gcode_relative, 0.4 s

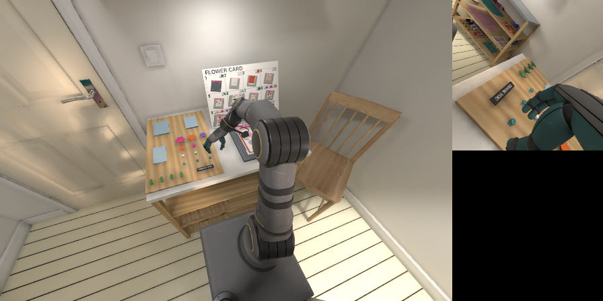R 441 46 68, 1 6 -100, -3 100 6, 41, tips 13 13 105, 18 66 105, 4 66 105. Base. Head -18 50. Camera 13 135 579, 61 -20 -77, -31 -95 0

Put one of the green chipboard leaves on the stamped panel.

G91 G1 X-29.7 Y90.1 Z0.9 A-2.3 B0.0 C-0.8 S40.6
